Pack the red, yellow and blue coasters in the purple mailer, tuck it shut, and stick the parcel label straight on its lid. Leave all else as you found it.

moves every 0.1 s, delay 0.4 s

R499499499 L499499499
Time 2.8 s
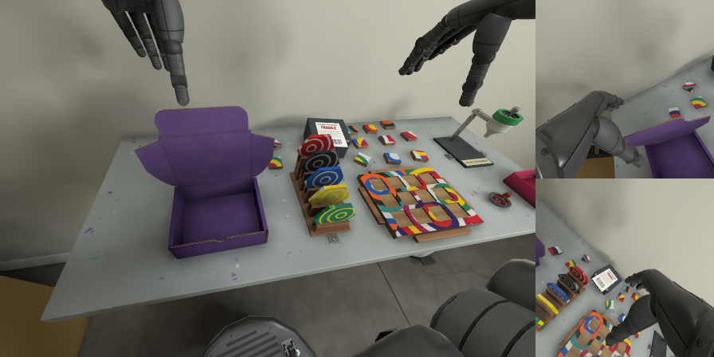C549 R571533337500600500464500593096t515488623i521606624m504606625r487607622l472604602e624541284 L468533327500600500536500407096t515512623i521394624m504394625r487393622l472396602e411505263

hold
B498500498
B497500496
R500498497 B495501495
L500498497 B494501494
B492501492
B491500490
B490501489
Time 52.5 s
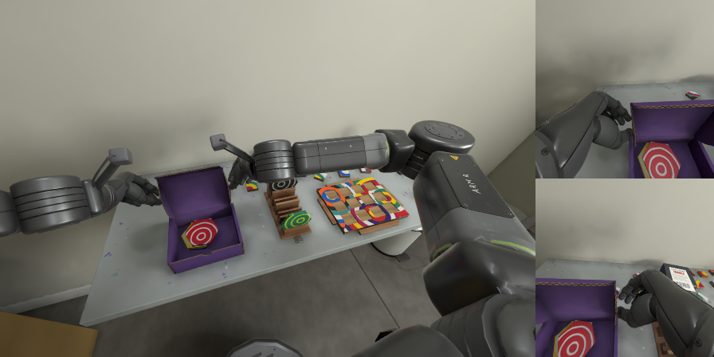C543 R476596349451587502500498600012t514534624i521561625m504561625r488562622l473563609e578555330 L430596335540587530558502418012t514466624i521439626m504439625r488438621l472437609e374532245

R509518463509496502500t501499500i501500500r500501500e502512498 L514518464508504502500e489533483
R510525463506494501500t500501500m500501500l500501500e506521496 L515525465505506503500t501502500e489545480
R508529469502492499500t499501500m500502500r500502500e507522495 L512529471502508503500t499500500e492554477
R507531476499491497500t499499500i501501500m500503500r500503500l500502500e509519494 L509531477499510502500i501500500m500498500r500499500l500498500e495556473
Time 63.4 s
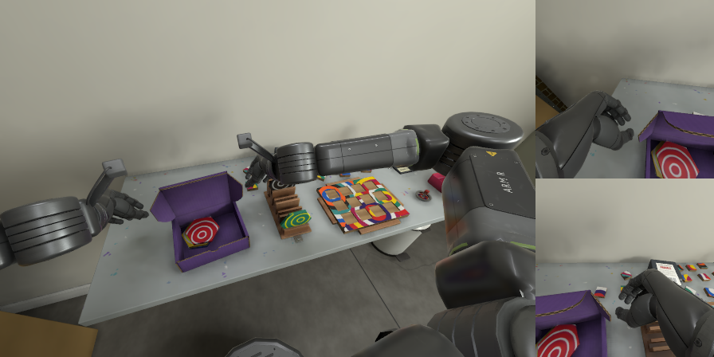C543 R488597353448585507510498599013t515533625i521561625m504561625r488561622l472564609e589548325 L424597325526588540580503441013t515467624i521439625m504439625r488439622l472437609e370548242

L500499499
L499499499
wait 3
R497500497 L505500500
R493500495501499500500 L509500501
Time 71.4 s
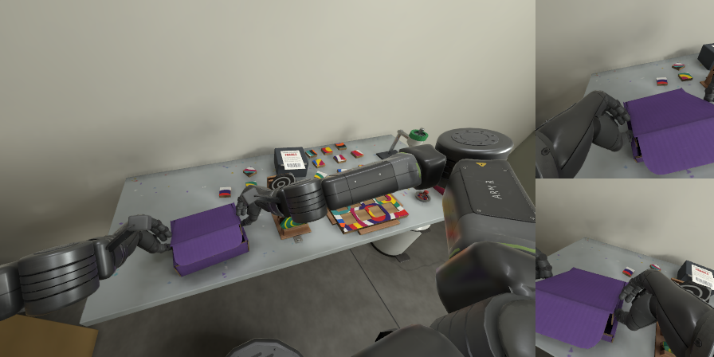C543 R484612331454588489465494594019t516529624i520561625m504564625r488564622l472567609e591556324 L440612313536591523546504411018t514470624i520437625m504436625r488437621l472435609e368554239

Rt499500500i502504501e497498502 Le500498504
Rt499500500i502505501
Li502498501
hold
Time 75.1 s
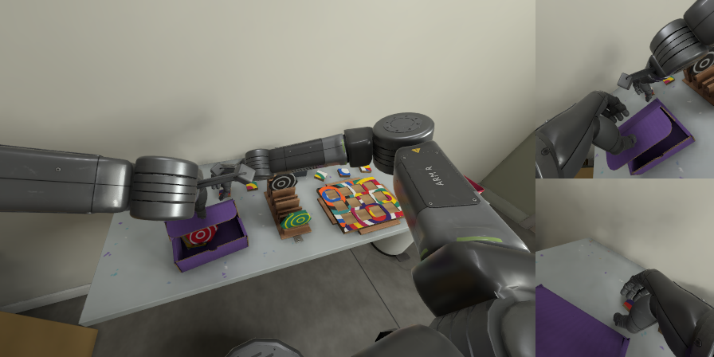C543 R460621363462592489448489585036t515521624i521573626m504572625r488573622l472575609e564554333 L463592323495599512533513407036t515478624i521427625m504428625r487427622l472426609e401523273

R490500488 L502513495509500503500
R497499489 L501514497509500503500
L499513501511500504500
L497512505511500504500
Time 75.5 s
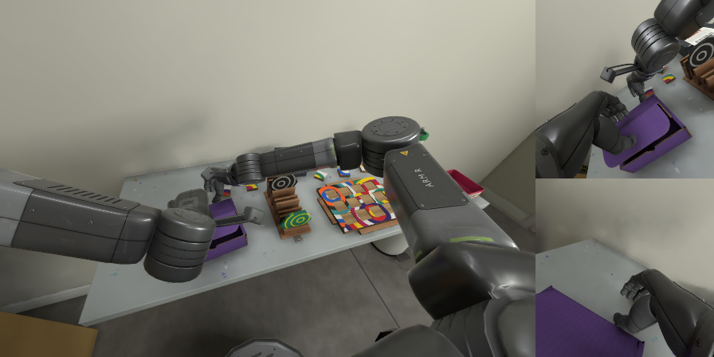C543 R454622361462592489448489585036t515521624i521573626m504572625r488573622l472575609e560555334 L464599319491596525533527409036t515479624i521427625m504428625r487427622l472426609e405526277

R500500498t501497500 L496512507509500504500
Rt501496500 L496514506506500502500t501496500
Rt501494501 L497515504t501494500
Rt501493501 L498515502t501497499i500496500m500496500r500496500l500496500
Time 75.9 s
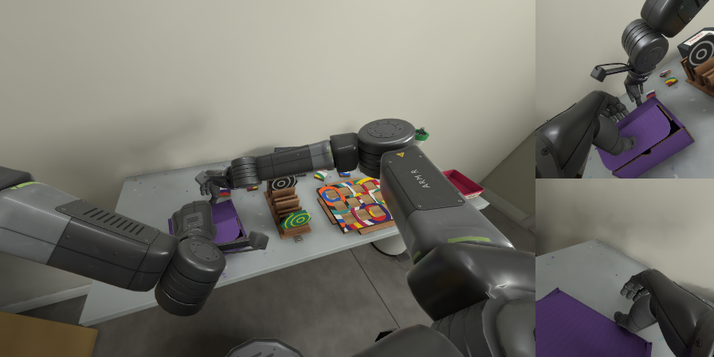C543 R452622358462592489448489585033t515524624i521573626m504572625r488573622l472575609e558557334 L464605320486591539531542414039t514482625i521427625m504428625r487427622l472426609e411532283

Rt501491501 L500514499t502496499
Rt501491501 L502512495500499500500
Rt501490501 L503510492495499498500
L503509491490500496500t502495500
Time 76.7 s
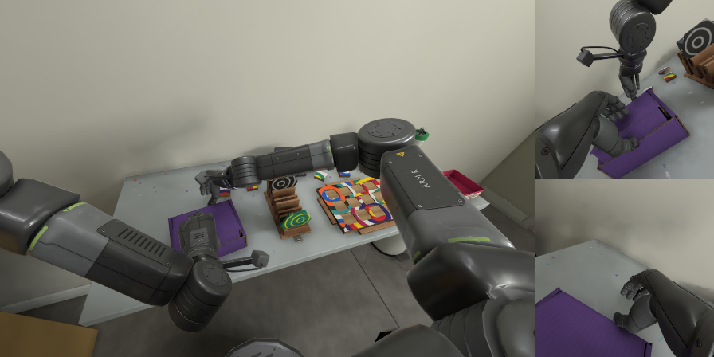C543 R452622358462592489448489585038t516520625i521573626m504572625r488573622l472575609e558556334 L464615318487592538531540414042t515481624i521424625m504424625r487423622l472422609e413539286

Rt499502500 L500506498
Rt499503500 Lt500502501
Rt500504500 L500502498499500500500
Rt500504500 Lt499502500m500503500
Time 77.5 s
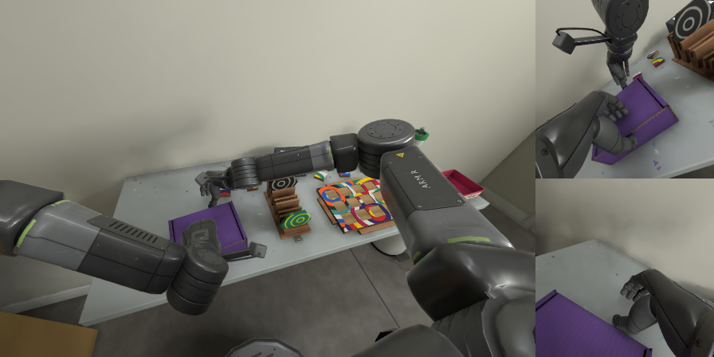C543 R452622358462592489448489585039t515519625i521573626m504572625r488573622l472575609e558557334 L465620316492597522533523409044t516482625i521423625m504422625r487423622l472422609e409540284

R506468505502501499500 L480473503500501496500t501490498i500505499m500502500
R517467510504504498500 L467471509500502492500t500499500i499500500
R532477514507508497500 L457476517500504487500t500501500i500499500
R546489518509510496500e534492493 L451481522501505484500
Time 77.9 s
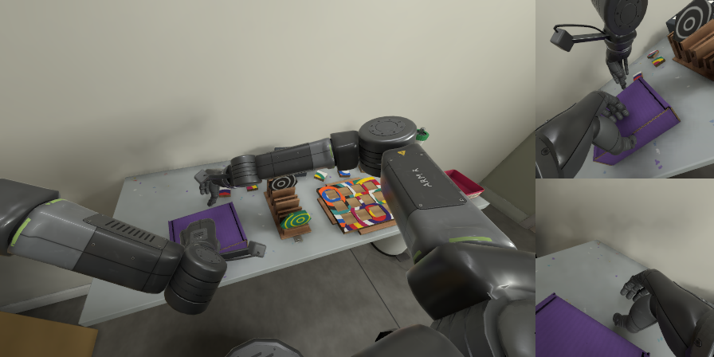C543 R452620358462592489448489585037t515521625i521573626m504572625r488573622l472575609e558556334 L465619316492597521533523408038t515480625i521427625m504426625r487426622l472424609e409540284

R552494519510511495500 L449484525501505484500
R554495520511512495500 L451485525501505484500
R554496520511512495500 L457486521501505486500
R555497521511512495500e531502488 L466488517501503489500
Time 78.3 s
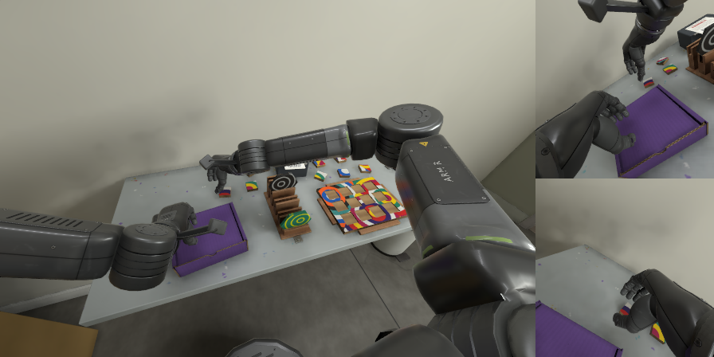C543 R462610363464593498454484588037t515521625i521573626m504572625r488573622l472576609e565549333 L451609321506598521532518407034t515477624i521428625m504428625r487427622l472425609e392532270

R554497520511512495500e531500487 L479492511501502492500e491507483
R554497520511512495500e528502486 L489495506e494507490
R554496521511512495500e526503486
R554497521511512495500 L499499500500500500500
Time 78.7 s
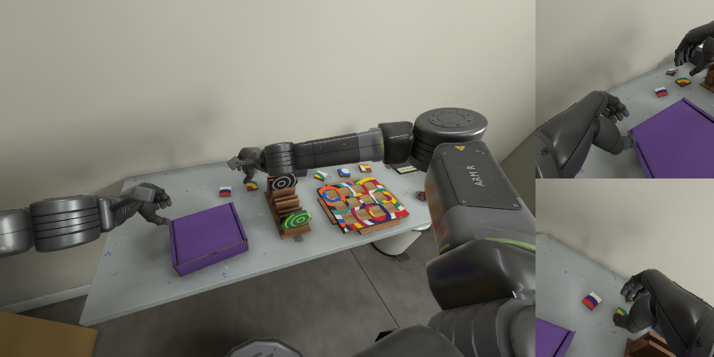C543 R487608374473594520470472591037t515521625i521573626m504572625r488573622l472576609e583548328 L432603331529593521529512405035t515478624i521428625m504428625r487427622l472425609e374534244

R553497520510512495500
R545501518509510496500
R535510516507508496500e510507493
R522520513505505497500e502507499
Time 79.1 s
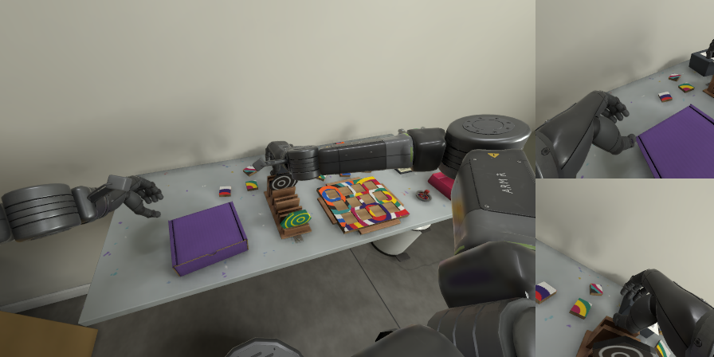C543 R506606382483592536481461590037t515521625i521573626m504572625r488573622l472576609e592548323 L429601333533592521528512405035t515478624i521428625m504428625r487427622l472425609e372535241

R509525510
R501524509
R498510512
R498502511
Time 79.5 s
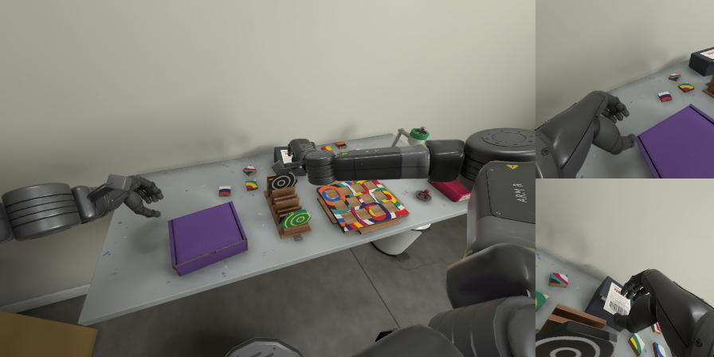C543 R524610391494587549491451587037t515521625i521573626m504572625r488573622l472576609e599553319 L429601333533592521528512405035t515478624i521428625m504428625r487427622l472425609e372535242

hold
hold
hold
hold
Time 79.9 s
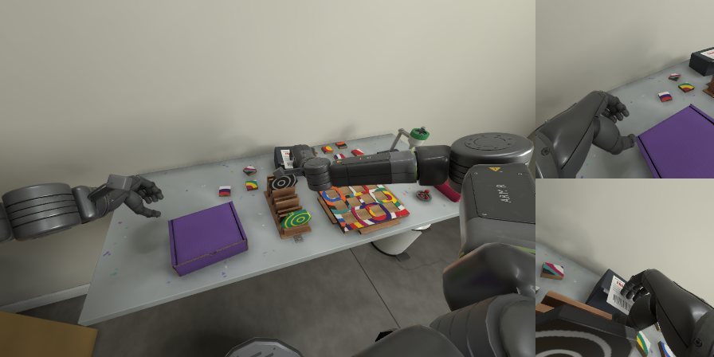C543 R525616395495587549491450586037t515521625i521573626m504572625r488573622l472576609e597555320 L429601333533592521528512405035t515478624i521428625m504428625r487427622l472425609e372535241

R500497499t500504500i500497500m500497500r500497500l500497500
R500496499t500506500i500494500m500495500r500494500l500495500
R500495499m500495500l500495500
R500496499t500505500i500494500m500495500r500494500l500495500
R500496498t500505500i500494500m500495500r500494500l500495500
R500496498t500505500i500494500m500495500r500494500l500495500
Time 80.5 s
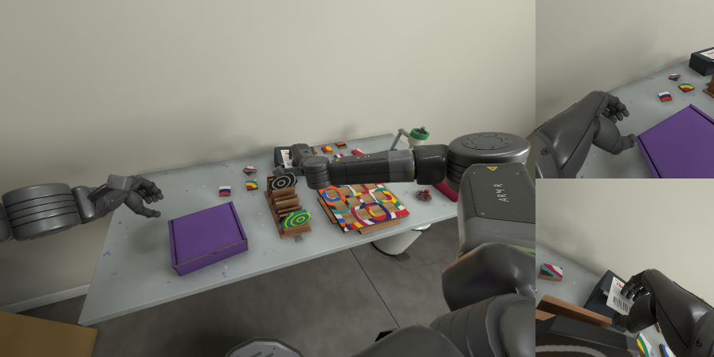C543 R525616395495587549491450586035t515521625i521572626m504572625r488573622l472575609e596555320 L429601333533592521528512405035t515478624i521428625m504428625r487427622l472425609e372535241

R500495499t500505500i500494500m500495500r500494500l500495500
R500495499t500505500i500494500m500495500r500494500l500495500
R500495499t500505500i500494500m500495500r500494500l500495500
R500496498t499505500i500494500m500495500r500494500l500495500
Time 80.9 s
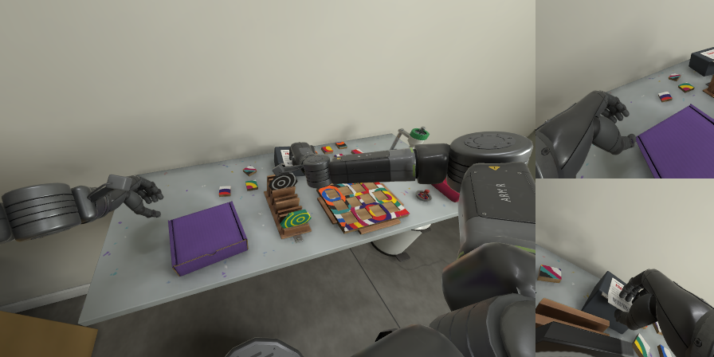C543 R525615395495587549491450586021t515528625i521564626m504565625r488565622l472568609e597555320 L429601333533592521528512405035t515478624i521428625m504428625r487427622l472425609e372535241

R500495498t499505500i500494500m500495500r500494500l500495500
Rt500505500m500495500l500495500
R500495499t500506500i500496499m500494500l500495500
R500495499t501504498i500495498m500500499r500495499l500492500
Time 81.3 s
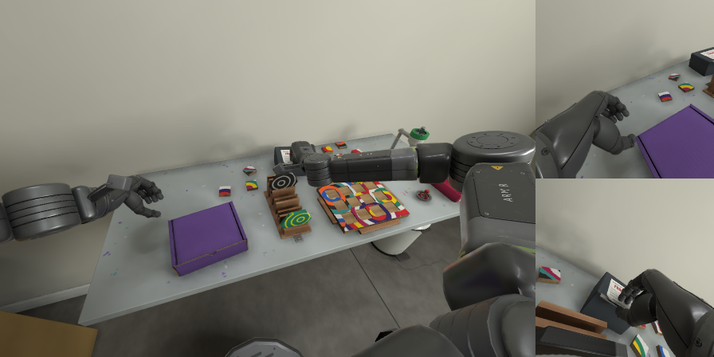C543 R525613395495587549491450586009t516534625i521557626m504559625r488557622l472562609e597554320 L429601333533592521528512405035t515478624i521428625m504428625r487427622l472425609e372535241

R500491499502501500500t501508496i500493497m500500498
R500486499503501501500t501512495i499492497m500498498
R499474499506500501500t501511496m500498499e504493497
R499464499509500501500e505490496
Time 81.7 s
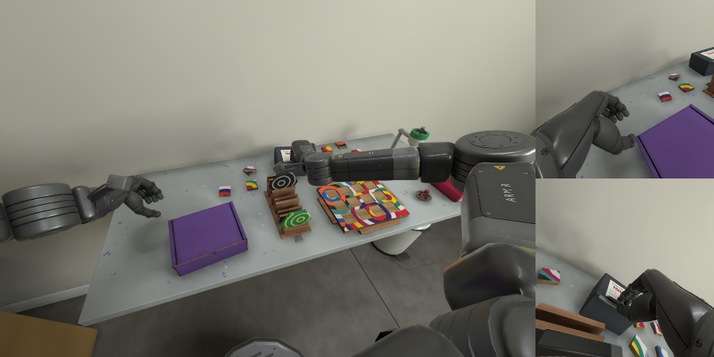C543 R525612395495587549491450586000t515539625i521553626m504553626r488552622l472555609e597554320 L429601333533592521528512405035t515478624i521428625m504428625r487427622l472425609e372535241

R495458495511499501500i500492497e505490496
R490461490510498501500m500497498
R479470478508496501500t501508497
R469480468506494501500
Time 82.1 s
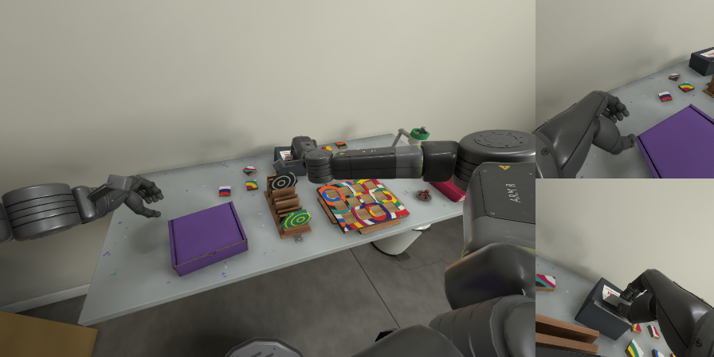C543 R525607395494585553492447584000t515541624i521552626m504554625r488547621l472550609e598553319 L429601333533592521528512405035t515478624i521428625m504428625r487427622l472425609e372535241

R462488460504493501500e488497509
R460491459504492501500e482496512
R461492459504493501500
R461494459503493501500
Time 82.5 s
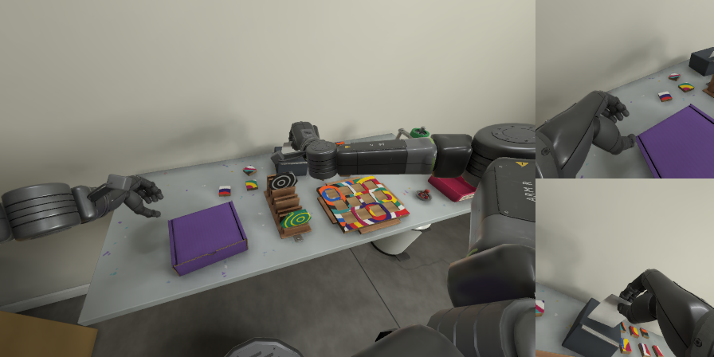C543 R520591392492577564490436576000t515541624i522551626m504554624r488547621l472549609e600549318 L429601333533592521528511405035t515478624i521428625m504428625r487427622l472425609e372535241

R461495459503494501500e469503517
R461497459503494501500e464501518
R460500458503495501500e457504519
R460502458503496501500e450507518
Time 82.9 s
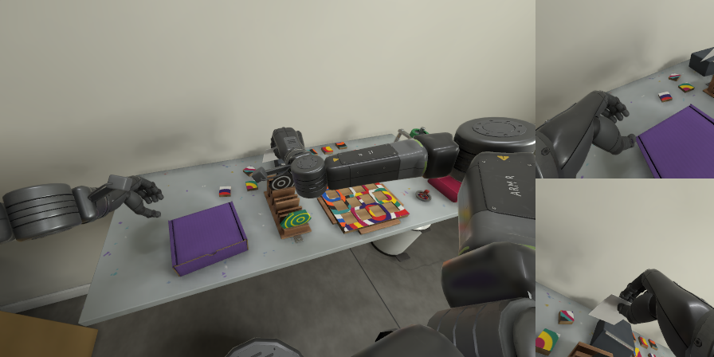C543 R505588376484573567484431571000t515541624i522551626m504554624r488547621l472549609e593549322 L429602333533592521528512405035t515478624i521428625m504428625r487427622l472425609e372535242

R460504459503497501500e445510516
R461505460502497500500e441512511
R461508459502498500500e439515508
R462508459502498500500e437517502
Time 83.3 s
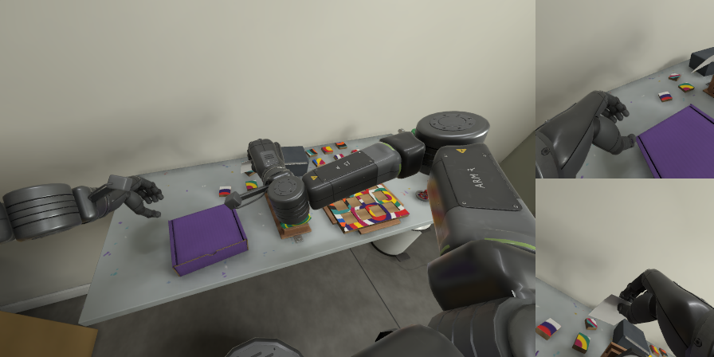C543 R488586360477569568479428566000t515541624i522551626m504554624r488547621l472549609e579550330 L429602333533592521528512405035t515478624i521428625m504428625r487427622l472425609e372535242

R465508462502498501500e443516498
R469507466502498501500e451518494
R477504475m501496498e470533492
R486503484501499500500e489541492
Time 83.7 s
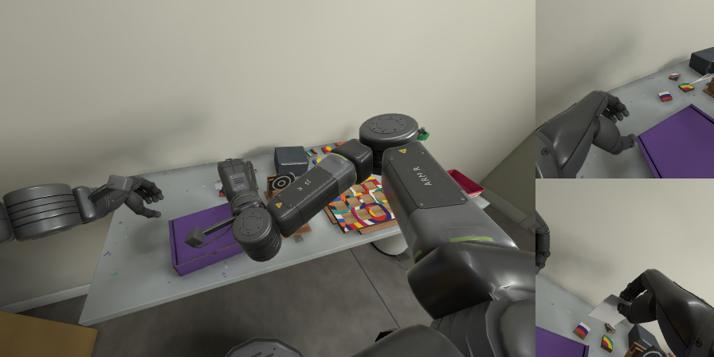C543 R472589343474567570477426563000t515541624i522551626m504554624r488547621l472549609e555555335 L429602333533592521528512405035t515478624i521428625m504428625r487427622l472425609e372535242

R495501493e499529495
hold
R501499500
hold
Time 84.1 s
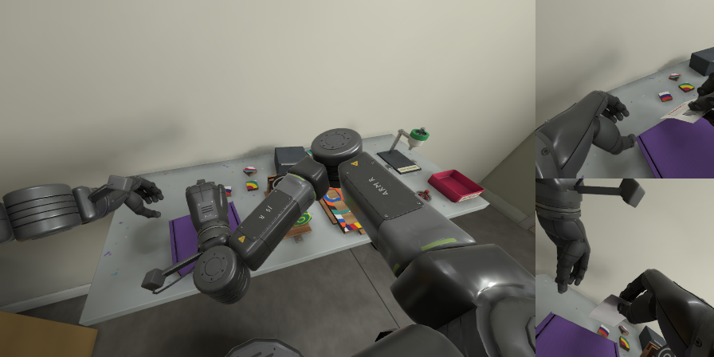C543 R459592330472565571476424560000t515541624i522551626m504554624r488547621l472549609e536564333 L429602333533592521528512405035t515478624i521428625m504428625r487427622l472425609e373535242

hold
Rt501508498
hold
R503499500
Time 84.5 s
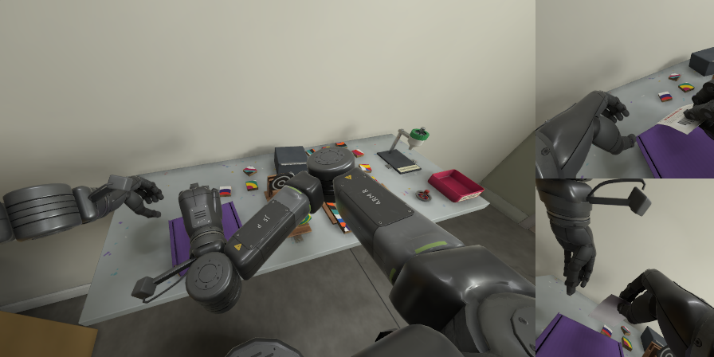C543 R457592328472565571476424560000t515541624i522551626m505553624r488547621l472549609e535572331 L429602333533592521528512405035t515478624i521428625m504428625r487427622l472425609e372535242

hold
hold
hold
R502502498499501502500e502512497 L505500501
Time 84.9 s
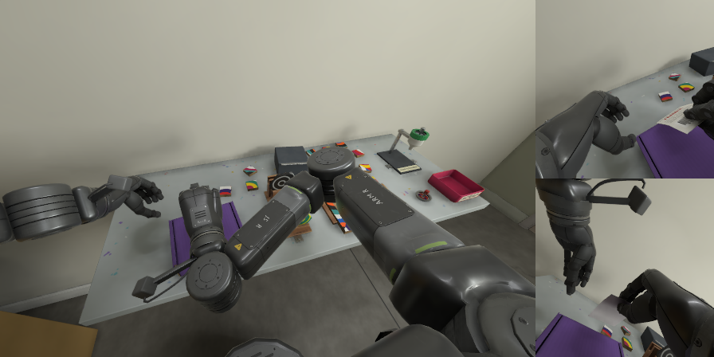C543 R457592328472565571476424560000t515541624i522551626m505553624r488547621l472549609e535572331 L429602333533592521528512405035t515478624i521428625m504428625r487427622l472425609e372535242

R503507497498502504500e504524494 L510503503
R505514496498503506500e506531492 L518506507
R505518496498503507500e506532491 L525509510
R505519493e505529490 L534512514
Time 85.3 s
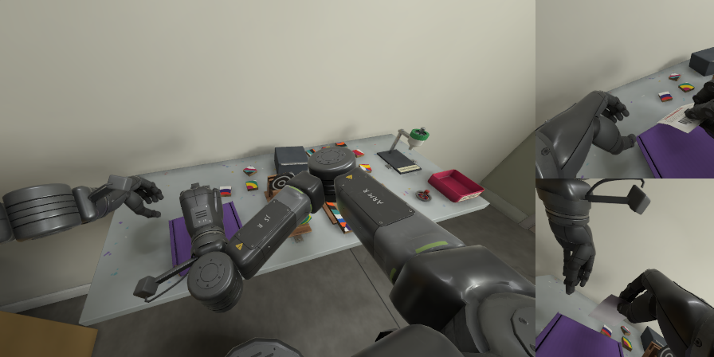C543 R458592328472565571476424560000t515541624i522551626m505553624r488547621l472549609e536571332 L429602333533592521528512405035t515478624i521428625m504428625r487427622l472425609e372535242

R505519490e505526490 L537514515500501500500
R506518487e505525489 L533513514
R507519486e506526488 L527512510
R506519488e508527487 L518511506
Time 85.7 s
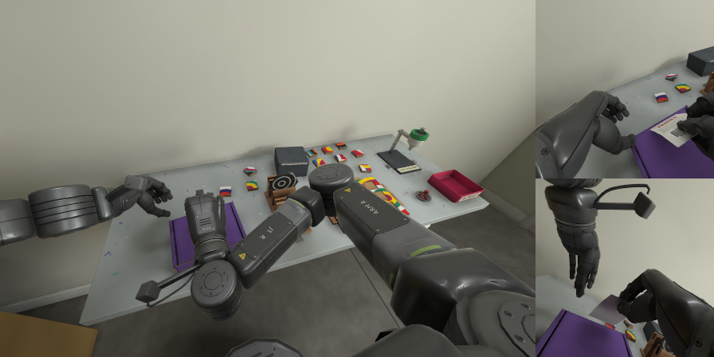C543 R459599327469565570484424563000t515541624i522551626m505553624r488547621l472549609e538585328 L437605336533592521528511405035t515478624i521428625m504428625r487427622l472425609e376538252

R504519490e509526486 L511511503
R503516493e509521488 L505511501
R502513496e507515490 L503512499
R502507498 L503511499
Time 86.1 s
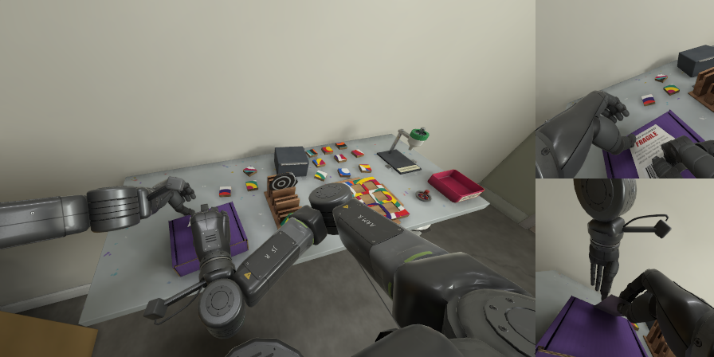C543 R460606323469565570485424563000t515541624i522551626m505553624r488547621l472549609e540593324 L448610341533592520527511404035t515478624i521428625m504428625r487427622l472425609e381541261

Rt502506498i499494498 L503509499
R501499499t501502499i499498499m500499499
R501499498t500499500i500501500m500501500r500501500l500501500e503506496 L500504499
R501499498t500499500m500502500r500502500l500502500 Lt499502500
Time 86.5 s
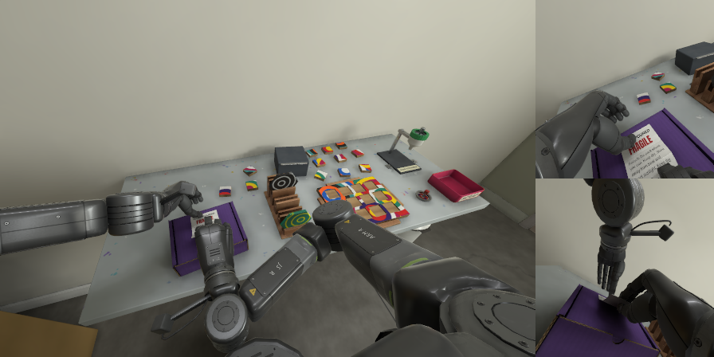C543 R462613320469564570484424563000t515541624i522551626m505553624r488547621l472549609e543602319 L451615342533592521527511405035t515478624i521428625m504428625r487427622l472425609e383545264

Rt500498500i501502500m500503500r500503500l500503500
Rt500498500i500502500m500503500r500503500l500503500 Lt498503500
Rt500494500i500508500m500506501r500507500l500507500 Lt497503501
Rt500487500i500514501m500511501r500513500l500515500 L501503499
